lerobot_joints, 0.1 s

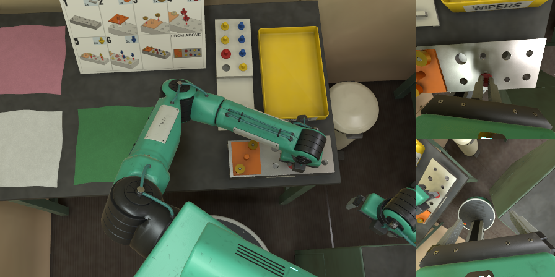R joints 77 56 -78 136 -94 96 -101, 399 -216 1094, 0 0 -100, 0 -100 0, 110. L joints 52 21 -77 106 56 -97 103, 463 12 912, 0 0 -100, 41 -91 0, 12. Torso joints 757. Base. Camera 88 72 2221, 21 15 -97, 57 -82 0
{"right_j1.pos": 76.5, "right_j2.pos": 56.3, "right_j3.pos": -77.5, "right_j4.pos": 136.1, "right_j5.pos": -94.4, "right_j6.pos": 96.2, "right_j7.pos": -101.3, "right_grip.pos": 100, "left_j1.pos": 52.5, "left_j2.pos": 20.6, "left_j3.pos": -77.5, "left_j4.pos": 106.0, "left_j5.pos": 55.9, "left_j6.pos": -96.8, "left_j7.pos": 103.2, "left_grip.pos": 11, "t1.pos": 757.2, "forward.pos": 0.0, "left.pos": 0.0, "turn_left.pos": 0.0}

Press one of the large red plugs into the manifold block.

{"right_j1.pos": 76.5, "right_j2.pos": 56.3, "right_j3.pos": -77.6, "right_j4.pos": 136.1, "right_j5.pos": -94.5, "right_j6.pos": 96.1, "right_j7.pos": -101.2, "right_grip.pos": 100, "left_j1.pos": 52.5, "left_j2.pos": 20.5, "left_j3.pos": -77.4, "left_j4.pos": 106.0, "left_j5.pos": 56.0, "left_j6.pos": -97.0, "left_j7.pos": 103.3, "left_grip.pos": 0, "t1.pos": 757.4, "forward.pos": 0.1, "left.pos": 0.1, "turn_left.pos": 0.0}
